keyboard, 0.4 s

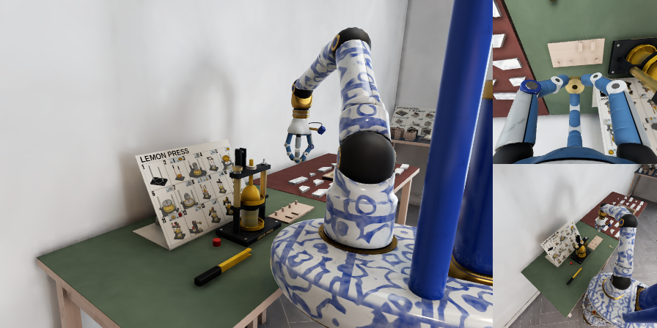R 196 272 1192, -1 100 1, -96 0 -30, 24, tips 0 -19 146, 17 10 146, -19 10 146. Base. Camera 493, 1 24 97, 100 -2 0

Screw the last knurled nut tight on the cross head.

> a54 r24 s44 q36 x14
